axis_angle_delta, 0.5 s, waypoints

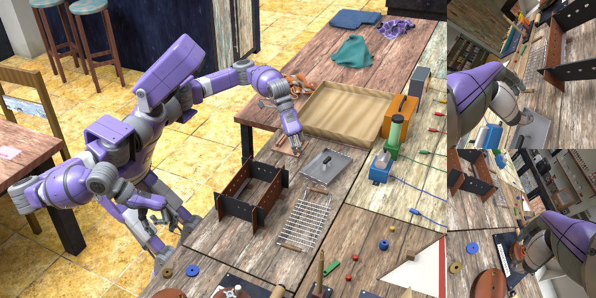R 420 -381 243, 28 -16 -95, 75 65 11, 42, tips 15 18 125, 24 75 126, 6 75 125, -10 40 66. L 557 243 158, 22 11 -97, -64 77 -6, 49, tips 15 -15 124, 24 -79 125, 7 -79 125, -10 -40 66. Base. Camera 1078 -996 1153, -45 66 -60, 85 51 -8

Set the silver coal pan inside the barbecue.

right position: 0.0 0.0 0.0; gripper: 4.2; thumb: 0.0 -0.1 0.0; index: 0.1 0.0 -0.1; middle: 0.0 0.0 0.0; ring: 0.0 0.0 0.0
left position: 6.8 8.0 -0.9; rotation: -0.06 0.13 0.99 29.4; gripper: 4.9; thumb: 0.0 0.0 0.0; index: 0.0 0.0 0.0; middle: 0.0 0.0 0.0; ring: 0.0 0.0 0.0
base: 0.0 0.0 0.0
